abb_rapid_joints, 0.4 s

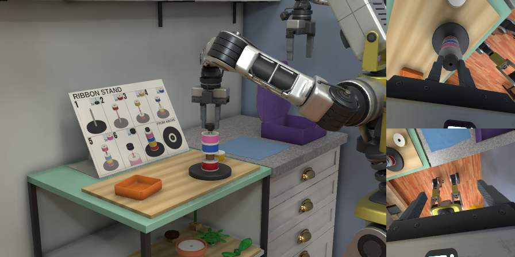R joints 151 29 -119 89 -39 99 -130, 378 -141 1245, 0 0 -100, 0 -100 0, 110. L joints 127 37 -126 92 -61 78 159, 476 207 1046, 0 0 -100, -90 -44 0, 31. Torso joints 409. Base. Camera -513 1303 1412, 68 -69 -25, -72 -70 0
T_ROB_R: MoveAbsJ [151.3,28.8,-118.7,89.0,-39.2,98.8,-129.8], vmax, fine, tool0;
T_ROB_R: g_MoveTo 110.0;
T_ROB_L: MoveAbsJ [126.9,36.5,-126.3,91.9,-61.1,78.5,159.0], vmax, fine, tool0;
T_ROB_L: g_MoveTo 31.4;
Set_torso [409.1];
Set_base [0.0,0.0,0.0];

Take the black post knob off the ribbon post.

T_ROB_R: MoveAbsJ [151.3,28.9,-118.7,89.1,-39.2,98.8,-129.7], vmax, fine, tool0;
T_ROB_L: MoveAbsJ [127.4,36.5,-126.2,91.5,-60.4,79.1,160.4], vmax, fine, tool0;
T_ROB_L: g_MoveTo 20.4;
